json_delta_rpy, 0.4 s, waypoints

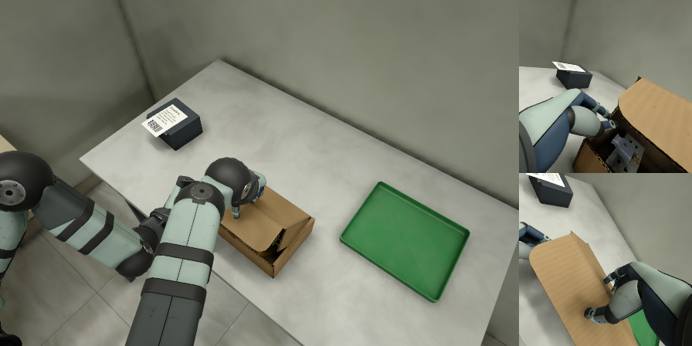R 563 2 174, -15 -1 -99, 96 23 -15, 34, tips 12 7 104, 12 71 105, 5 36 62, -8 34 55. L 566 122 97, 83 -47 -31, -49 -87 1, 0, tips 13 -32 105, 14 -44 105, 6 -38 53, -8 -37 47. Base. Camera 313 -243 769, 45 37 -81, 62 -78 -1

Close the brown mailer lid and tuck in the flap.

{"right": {"position": {"x": -0.5, "y": 0.3, "z": -1.6}, "rotation": {"roll": 0.1, "pitch": 0.1, "yaw": 0.1}, "grip": 0.39, "thumb": {"thumb_x": 1.0, "thumb_y": 2.1, "thumb_z": 1.0}, "index": {"index_x": 1.0, "index_y": -2.0, "index_z": 0.0}, "middle": {"middle_x": 0.0, "middle_y": 0.0, "middle_z": 0.1}, "ring": {"ring_x": 0.0, "ring_y": 0.0, "ring_z": 0.1}}, "left": {"position": {"x": 0.1, "y": -0.2, "z": 0.0}, "rotation": {"roll": -0.1, "pitch": 0.0, "yaw": -0.3}, "thumb": {"thumb_x": 0.0, "thumb_y": -18.0, "thumb_z": -8.0}, "index": {"index_x": 2.8, "index_y": 15.8, "index_z": -7.1}, "middle": {"middle_x": 0.0, "middle_y": 0.0, "middle_z": -0.1}, "ring": {"ring_x": 0.0, "ring_y": -0.1, "ring_z": 0.0}}}
